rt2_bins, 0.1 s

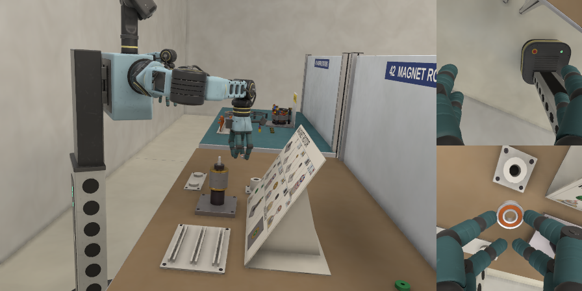R 355 -341 987, 2 0 -100, -16 -99 0, 27, tips 18 -20 131, 19 23 131, -19 11 128, -19 -10 128. L 310 350 1076, 0 0 -100, 0 -100 0, 112, tips 19 66 131, 19 -66 131, -19 -66 131, -19 66 131. Base. Camera -249 -1453 1314, 41 88 -23, 91 -41 5

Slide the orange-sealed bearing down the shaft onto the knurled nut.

0 116 118 136 126 128 136 226 128 128 128 128 128 128 128 128 128 128 128 128 128 128 128 128 128 128 0 128 128 128 128 128 128 128 128 128 128 128 128 128 128 128
